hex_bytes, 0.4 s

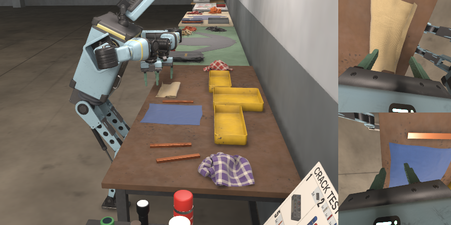R -104 561 1860, 0 100 0, 99 0 16, 50. L -41 607 2160, 0 100 0, -99 0 13, 85. Base. Camera 701, -1 37 93, 100 1 0

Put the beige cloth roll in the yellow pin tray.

8008008008008008008AE80080080080080080039588D8037FF
